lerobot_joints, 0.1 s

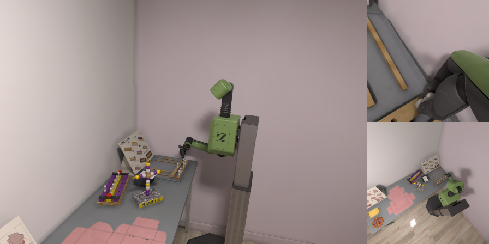R joints -2 31 105 -82 59, 450 -395 44, 0 0 -100, 62 -79 0, 0, tips 15 37 125, 16 58 126, 7 43 74, -10 40 66. Torso joints 736. Base. Camera -151 1375 895, 32 -91 -26, -94 -34 6
{"j1.pos": -1.5, "j2.pos": 31.1, "j3.pos": 105.2, "j4.pos": -82.1, "j5.pos": 59.0, "grip.pos": 0, "thumb_x.pos": 15.0, "thumb_y.pos": 36.8, "thumb_z.pos": 124.7, "index_x.pos": 15.9, "index_y.pos": 57.7, "index_z.pos": 125.7, "middle_x.pos": 6.6, "middle_y.pos": 43.3, "middle_z.pos": 73.6, "ring_x.pos": -9.8, "ring_y.pos": 40.1, "ring_z.pos": 65.5, "t1.pos": 736.1, "forward.pos": 0.0, "left.pos": 0.0, "turn_left.pos": 0.0}

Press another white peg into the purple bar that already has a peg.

{"j1.pos": -1.6, "j2.pos": 31.1, "j3.pos": 105.2, "j4.pos": -82.1, "j5.pos": 59.0, "grip.pos": 0, "thumb_x.pos": 15.7, "thumb_y.pos": 47.7, "thumb_z.pos": 120.2, "index_x.pos": 17.7, "index_y.pos": 47.0, "index_z.pos": 121.2, "middle_x.pos": 6.6, "middle_y.pos": 43.2, "middle_z.pos": 70.8, "ring_x.pos": -9.8, "ring_y.pos": 40.1, "ring_z.pos": 62.8, "t1.pos": 736.1, "forward.pos": 0.0, "left.pos": 0.0, "turn_left.pos": 0.0}
